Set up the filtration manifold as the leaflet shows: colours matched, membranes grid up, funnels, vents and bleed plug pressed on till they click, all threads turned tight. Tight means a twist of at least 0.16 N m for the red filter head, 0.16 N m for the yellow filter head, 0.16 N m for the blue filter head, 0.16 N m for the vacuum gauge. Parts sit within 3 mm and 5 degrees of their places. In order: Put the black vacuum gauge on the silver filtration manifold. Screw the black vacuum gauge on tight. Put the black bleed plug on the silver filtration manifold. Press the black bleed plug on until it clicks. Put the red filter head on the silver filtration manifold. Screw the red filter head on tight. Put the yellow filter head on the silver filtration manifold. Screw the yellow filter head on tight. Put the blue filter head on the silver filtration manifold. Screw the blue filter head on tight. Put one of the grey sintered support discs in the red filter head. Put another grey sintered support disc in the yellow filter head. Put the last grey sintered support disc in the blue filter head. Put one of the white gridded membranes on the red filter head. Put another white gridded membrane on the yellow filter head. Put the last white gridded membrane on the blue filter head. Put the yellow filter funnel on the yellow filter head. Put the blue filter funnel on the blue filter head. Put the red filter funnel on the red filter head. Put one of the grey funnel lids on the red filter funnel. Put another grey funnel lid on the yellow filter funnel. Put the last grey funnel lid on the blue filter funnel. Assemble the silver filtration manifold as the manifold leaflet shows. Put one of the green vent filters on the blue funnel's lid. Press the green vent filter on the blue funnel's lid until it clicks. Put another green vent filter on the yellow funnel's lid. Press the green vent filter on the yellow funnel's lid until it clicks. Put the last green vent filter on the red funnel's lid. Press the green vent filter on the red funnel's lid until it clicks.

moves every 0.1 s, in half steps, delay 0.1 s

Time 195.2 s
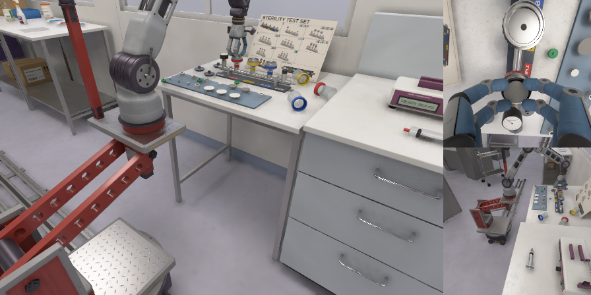C534 R521591591500600500452500412020t519480630i518517630m482515630r482483630e467488525

Ri500497499m500498499r500503499
Rt500501500i500499500m500499500r500501500
Rt500499500i500501500m500501500r500499500
hold
Rt500498500i500501500m500501500r500499500
Rt500498500i500502500m500502500r500498500
Rt500496500i500504500m500504500r500496500
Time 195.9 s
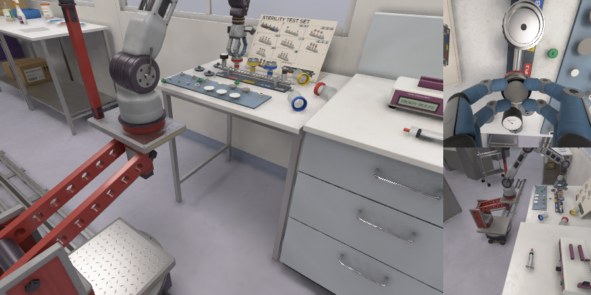C534 R521591591500600500452500412023t519479630i518518630m482516630r482482630e467488525

Rt500494500i500509500m500510500r500492500
Ri500509500m500510500r500491500
Ri500506500r500494500
hold
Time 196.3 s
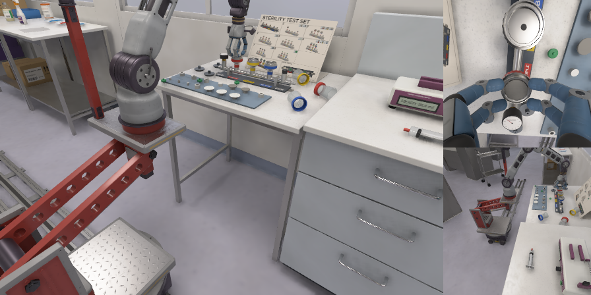C534 R521590591500600500452500412038t519473630i518527630m482526630r482473630e467488525

hold
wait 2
R499484482500494498500t500499500i500501500m500501500r500499500
R494470459500488498500t500496500i500504500m500505500r500496500
R490468426502484500500
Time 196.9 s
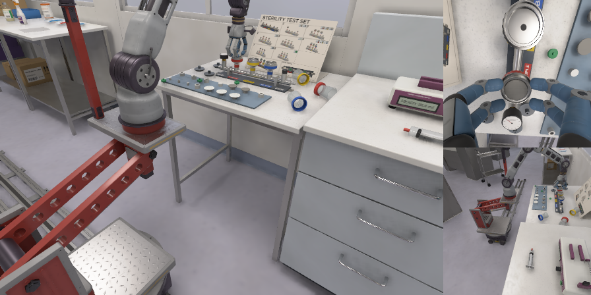C534 R520587587501600500456500410041t519471630i518528630m482528630r482472630e465485521

R487488401500484502500
R485504377500484502500
R481520372500484500500
R483532376500486500500
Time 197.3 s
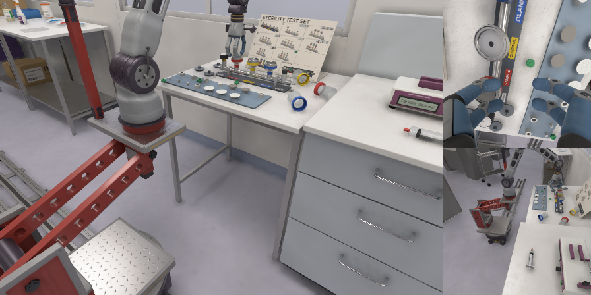C534 R518587568500600500465500406046t519469630i518531630m482531630r482469630e460477507

R485540391498486500500
R490542412498486500500
R491536432498486500500
R495522463
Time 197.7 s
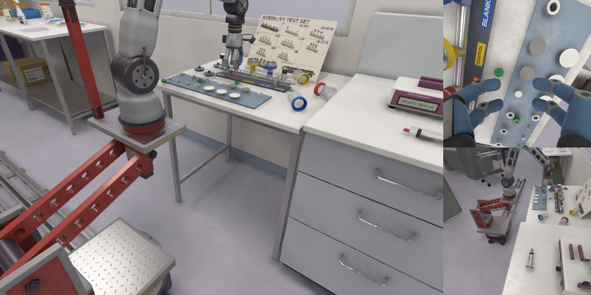C534 R515595548500600500474500403046t519469630i518531630m482532630r482469630e457474499

R498508486
R500502500
hold
R500500502500498500500
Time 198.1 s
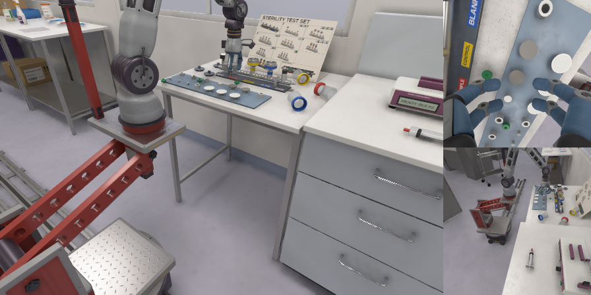C534 R515596545500600500476500403046t519469630i518531630m482532630r482469630e457474499

hold
R500500500
hold
R500514500t500502500i500497500m500497500r500503500
R500540498t500504500i500496500m500495500r500504500
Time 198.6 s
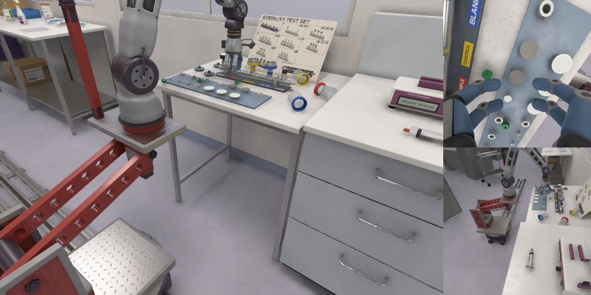C534 R515597545500600500477500403046t519469630i518531630m482532630r482469630e457474499

R500562498m500496500
R500570498500502500500t500503500i500498499m500498499
R500564500t500500501i500499500m500499500
R500550500t500500501i500498500m500498500r500502500
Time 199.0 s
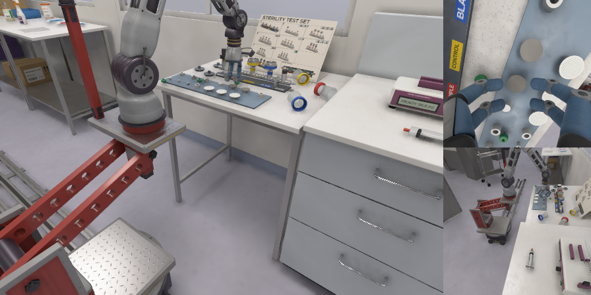C534 R514608544500600500477500403038t519473630i518527630m482527630r482473630e464478505

R500530500t500502500i500495499m500495499r500505499
Rt500501500i500500501m500500501r500500501
R500502500
hold
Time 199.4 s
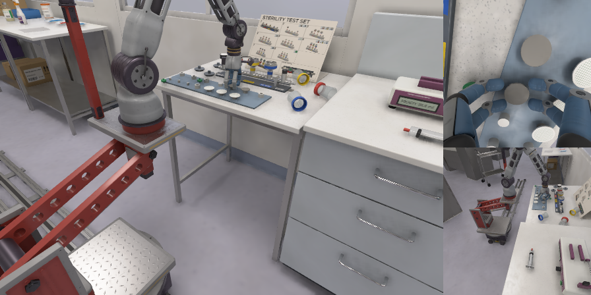C534 R515614544500600500476500403036t519474630i518526630m482526630r482474631e466479506

Rr500499500
Rt500501500i500498500m500498500r500502500
Rt500504500i500495500m500495500r500505500
Rt500505500r500505500
Ri500495500m500495500r500505500
Rt500503500i500495500m500495500r500505500
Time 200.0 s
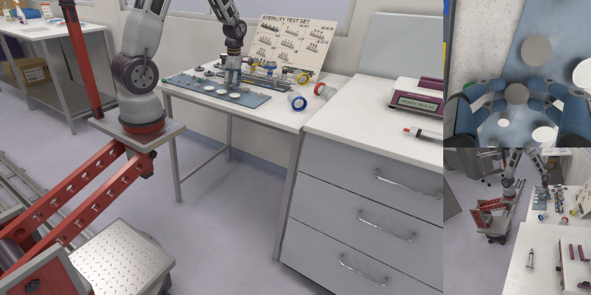C534 R515614544500600500476500403029t519478631i518522631m482523631r482478631e466479506

Ri500495500m500495500r500505500
Rt500502500i500495500m500495500r500505500
Rt500503500i500500499m500500499r500500499
Rt500499500i500499499m500499499r500502499
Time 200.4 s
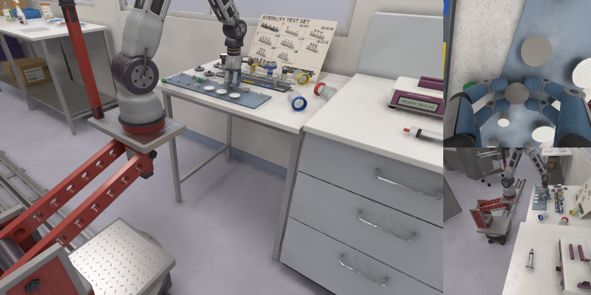C534 R515614544500600500476500403022t519480631i518518631m482519631r482481632e466479506

Rt500501499i500495498m500496498r500505498
Rt500502498i500493497m500493497r500508497
Rr500507497
Rm500495498
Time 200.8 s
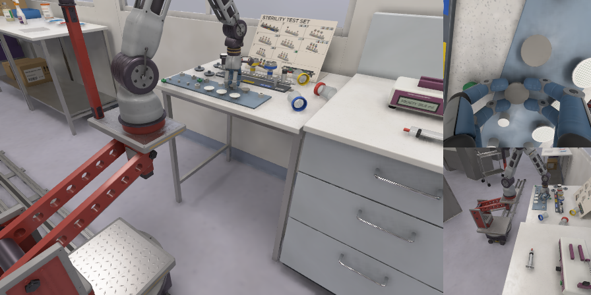C534 R515614544500600500476500403021t519480630i518517630m482517630r482482631e466479506

hold
hold
R505476507
R510448514r500507497
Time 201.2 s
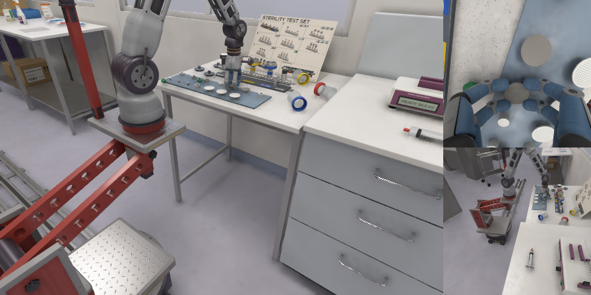C534 R515613545500600500476500403020t519481630i518517630m482516629r482482630e466479506

R522420527i500496499m500498500r500505498
R533408541
R545400557r500504499
R551402568i500497499r500503499
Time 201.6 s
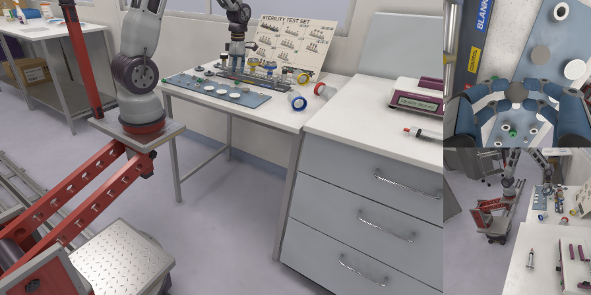C534 R521595552501600500476500403019t519481630i518517630m482516630r482483630e462477504

R560418575i500496499m500498499r500504499
R562438579i500496498r500504498
R565470582
R562496579
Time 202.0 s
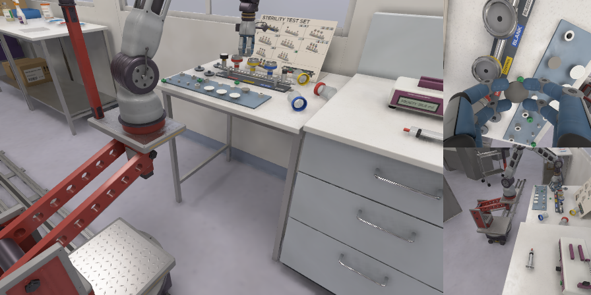C534 R533582568500600500476500403019t519481630i518516630m482516630r482483630e468482511

R548526561
R529542538
R514534516
R505516505i500497499r500503499
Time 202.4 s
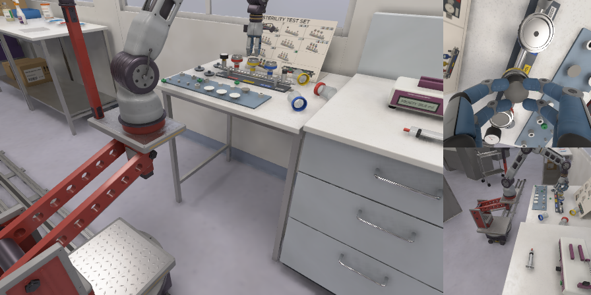C534 R540588577500600499476499403019t519481630i518516630m482516630r482483630e476489519

Rt500501499
hold
hold
R498504500
R498510500
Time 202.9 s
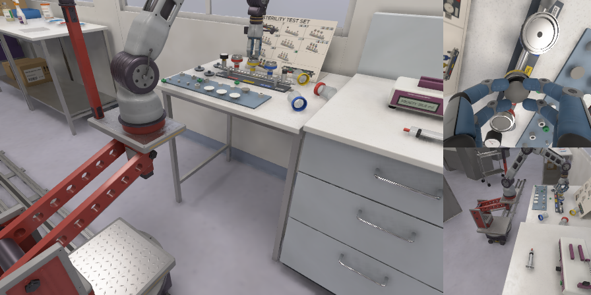C534 R540588577500600500476500403019t519481630i518516630m482516630r482483630e476489519

R498512500
R500512500
hold
hold
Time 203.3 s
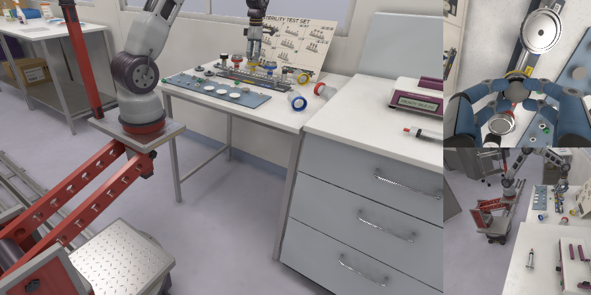C534 R540590577500600500476500403019t519481630i518516630m482516630r482483630e476489519

hold
Ri500498499m500499499r500502499
Rt500501500i500499500r500501500
Rt500499500i500501500m500501500r500499500
hold
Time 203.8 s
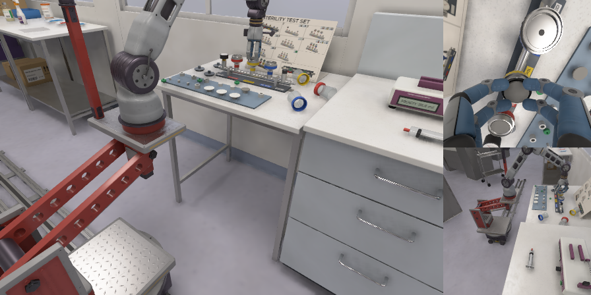C534 R540590577500600500476500403020t519481630i518517630m482516630r482483630e476489519

Rt500498500m500502500r500499500
Rt500498500i500502500r500498500
Rt500496500i500504500m500504500r500496500
Rt500494500i500509500m500508500r500492500
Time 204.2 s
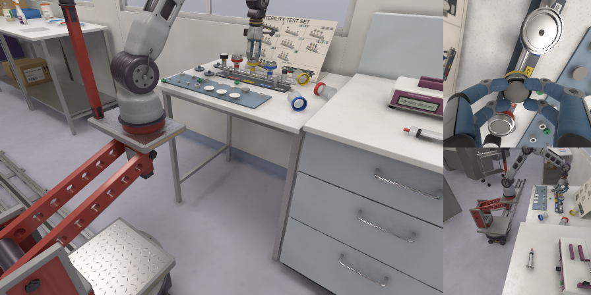C534 R540590577500600500476500403024t519478630i518519630m482518630r482481630e476489519

Rt500494500i500511500m500509500r500491500
Ri500507500r500494500
Ri500503500
Rt500500501
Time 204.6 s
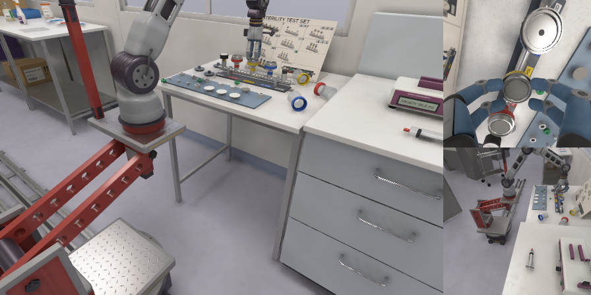C534 R540590577500600500476500403039t519472630i518528630m482527630r482473630e476489519

Ri500499500
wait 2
R494484483t500498500i500502500m500502500r500498500
R489470464t500496500i500504500m500505500r500496500
R481468433
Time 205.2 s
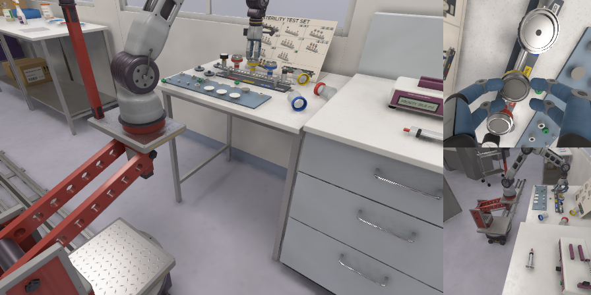C534 R539587574501600500476500403041t519471631i518529630m482528630r482471630e474487516

R476486408i500503500
R472504385
R470520381
R469534387
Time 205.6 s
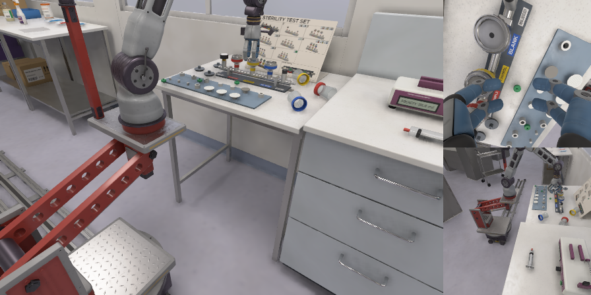C534 R533588550500600500476500403046t519469631i518531630m482532630r482469630e467479504

R472538399
R479540418
R484536437
R491524466
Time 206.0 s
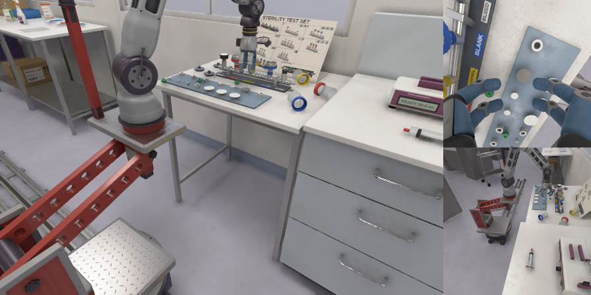C534 R529595536500600500476500403046t519469631i518531630m482532630r482469630e464476497

R496508487
hold
hold
R500528500t500502500i500497500m500497500r500503500
R500554500t500503500i500496500m500495500r500504500
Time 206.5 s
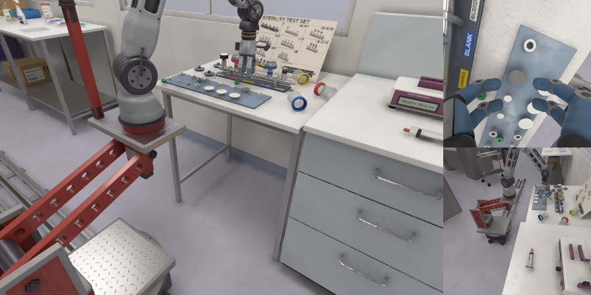C534 R529596534500600500476500403046t519469631i518531630m482532630r482469630e465476497

R500574500
R500568500t499503499m500498499
R500558500t499505498i500495498m500496498r500505498
R500540500500498500500t499500500i500499500m500499500r500501500
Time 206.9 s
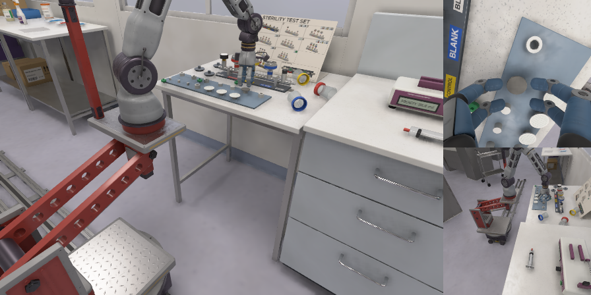C534 R529611534500600500476500403038t518473630i518527630m482527630r482473630e472480501

R500520500t500501500i500496499m500496500r500504499
Rt500498501i500502501m500501501r500498501
R500500498m500501501
Ri500502501
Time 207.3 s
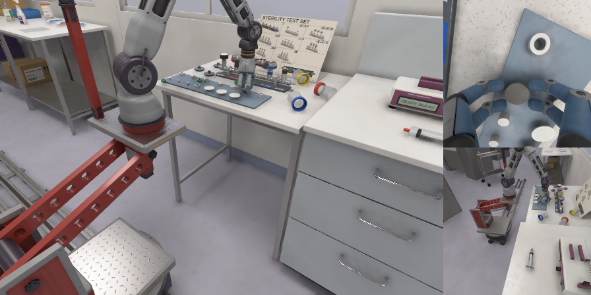C534 R529614534500600500477500403036t518473630i518525630m482525630r482475630e473481502

hold
Rt500504500i500496500m500497500r500504500
Rt500506500i500495500m500495500
Ri500495500r500505500
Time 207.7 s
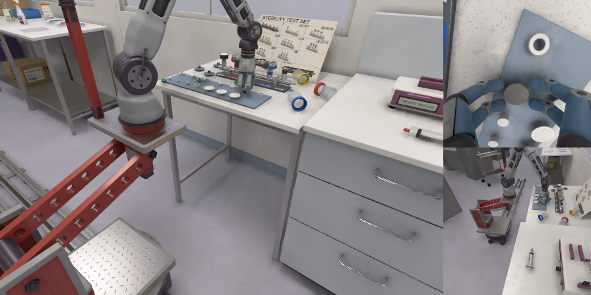C534 R529614534500600500477500403032t518476631i518524630m482524630r482476630e473481502

Ri500495500m500495500r500505500
Rt500502500i500495500m500495500r500505500
Ri500495500m500495500r500505500
Rt500503500i500495500m500495500r500505500
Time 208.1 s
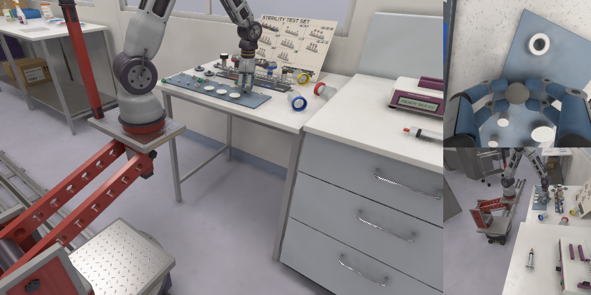C534 R529614534500600500477500403024t518479631i518519631m482519631r482480631e473481502

Rt500503500i500501500m500501500r500499500
Rt500500499i500498498m500497498r500503498
Rt500502498i500494497m500494497r500506497
Rt500500499i500495498m500494498r500505498
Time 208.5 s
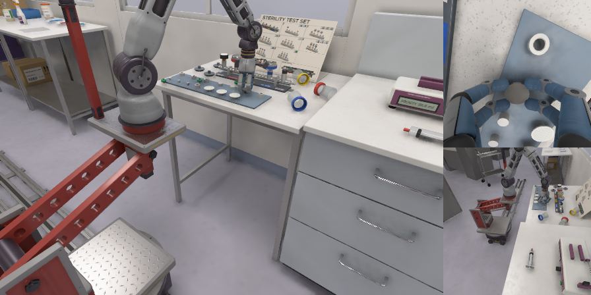C534 R529614534500600500477500403021t518480630i518518630m482517630r482482630e473481502

Rm500496499
hold
Rm500498499
Rt500502499
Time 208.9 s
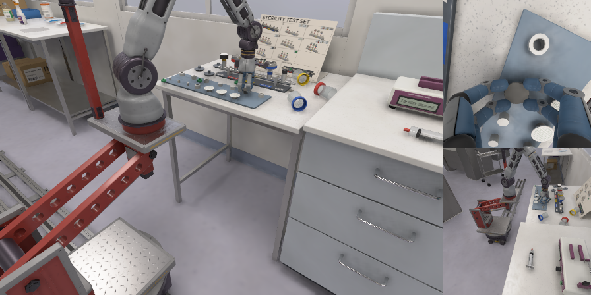C534 R529613534500600500477500403022t518480630i518517630m482517630r482482630e473481502

R502496502
R505476507
R512448514
R527420526
R541406538
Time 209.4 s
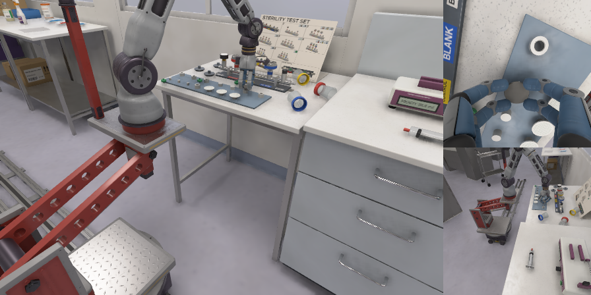C534 R530607536500600500477500403021t518480630i518517630m482517630r482482630e470479501

R554402550
R562404559m500497499
R570418566
R573440569
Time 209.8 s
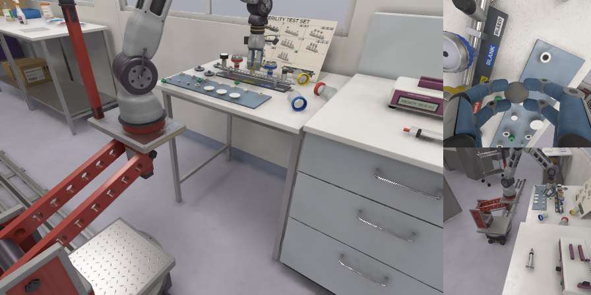C534 R542587546500600499477500403021t518480630i518517630m482517630r482482630e472481503

R575470571r500504498
R573496569
R557526554
R536544533
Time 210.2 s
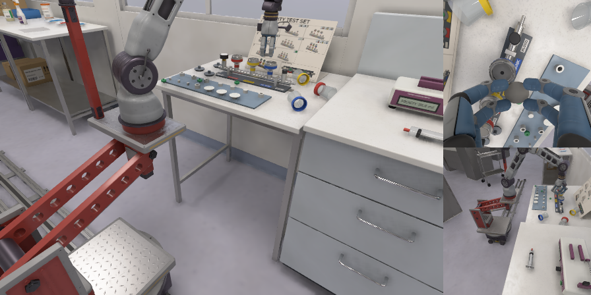C534 R556582560500600499477499403021t518480630i518517630m482517630r482482630e483490512

R516534516i500497499
Ri500498499m500498499r500503499
R502500500
hold
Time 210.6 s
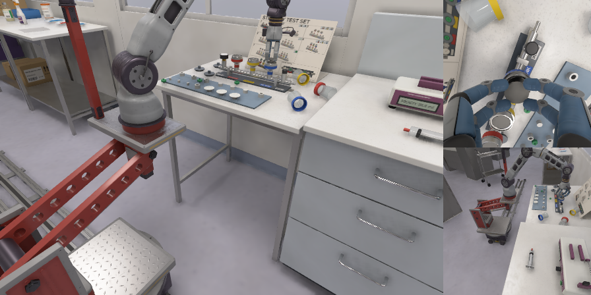C534 R559588563500600499477499403021t518480630i518517630m482517630r482482630e486493514

hold
R498506500
R500512498502500500500
R500516498
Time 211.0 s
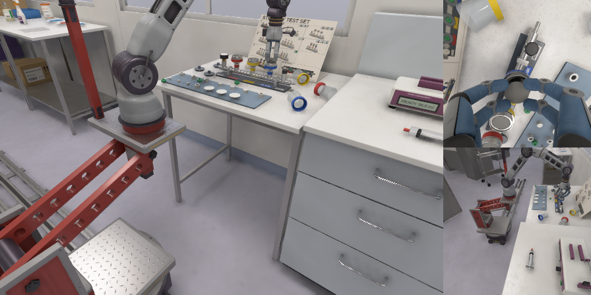C534 R559589563500600500477500403021t518480630i518517630m482517630r482482630e486493514

R500514498
hold
hold
hold
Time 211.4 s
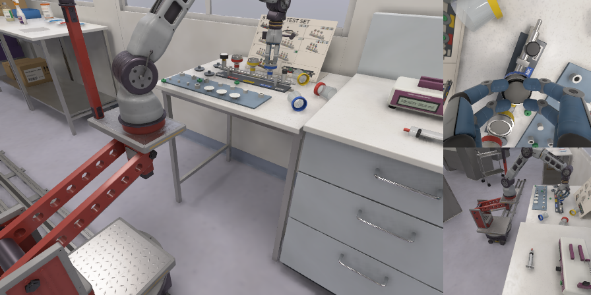C534 R559591562500600500477500403021t518480630i518517630m482517630r482482630e486493514

Rt500501500i500499500m500499500r500502500
Rt500500499i500499500m500499500r500501500
Rt500499500i500501500m500501500r500499500
hold
Rt500498500i500502500m500502500r500498500
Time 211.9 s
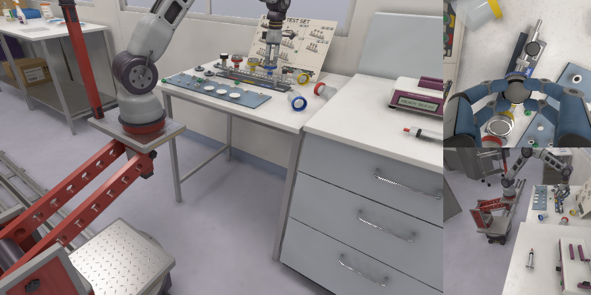C534 R559591562500600500477500403022t518480630i518518630m482518630r482482630e486493514

Rt500498500i500502500m500502500r500498500
Rt500494500i500506500m500506500r500494500
Rt500494500i500508500m500508500r500491500
Rr500493500
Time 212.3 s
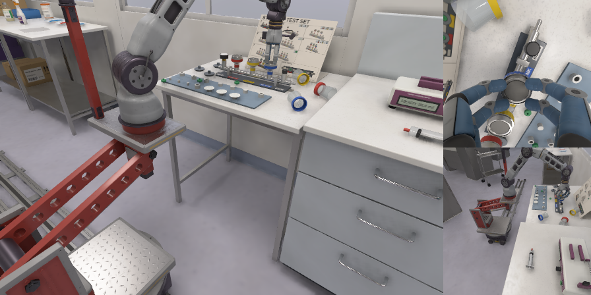C534 R559591562500600500477500403034t518474630i518524630m482524630r482475630e486493514

Rt500498500r500496500
Rt500500501
hold
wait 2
R486484486t501499500i500502500m500502500r500499500
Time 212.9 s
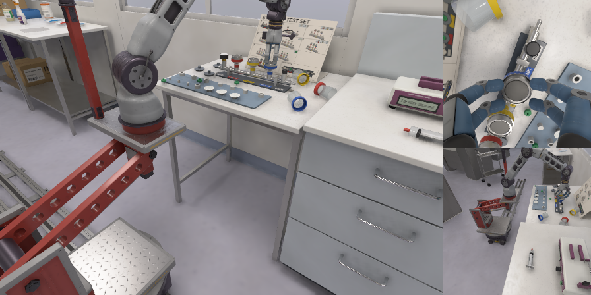C534 R559591563500600500477500403038t518473631i518527630m482527630r482473630e486493514

R468470467t501495500i500505500m500505500r500496500
R445468442
R430484424t500497500
R418494410
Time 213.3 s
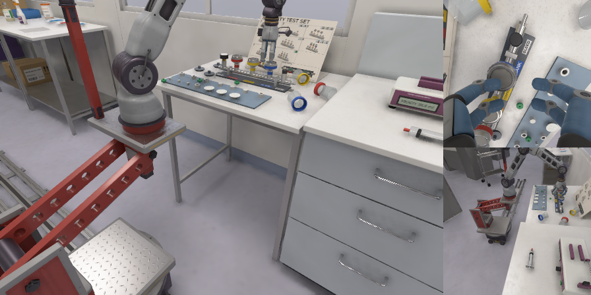C534 R548586550500600501477501403047t519469631i518531630m482531630r482469630e477484506

R412504405
R408516404
R407524402
R412530407
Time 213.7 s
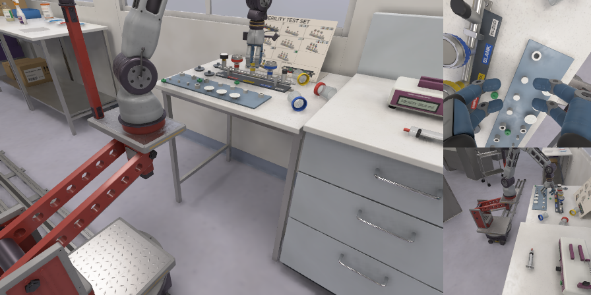C534 R532589533500600501477501403047t519469631i518531630m482531630r482469630e462475494

R419534412
R433536428
R447532444
R470518470
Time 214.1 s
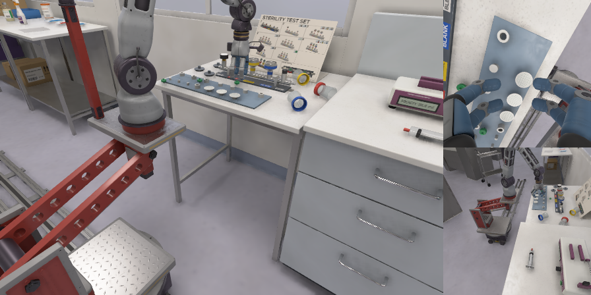C534 R518595518500600501477501403047t519469631i518531630m482531630r482469630e453471487

hold
R500500500
hold
R500500500498500500500
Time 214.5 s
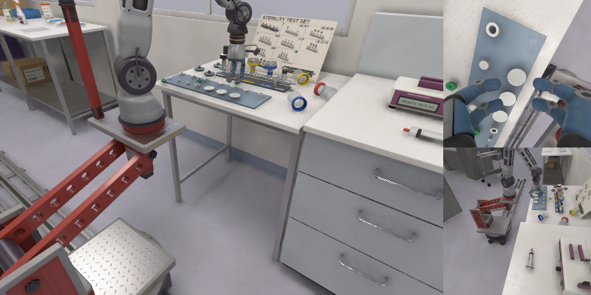C534 R516596517500600500477500403047t519469631i518531630m482531630r482469630e452471487

R500500500
hold
hold
R500528500500512500500t500499501
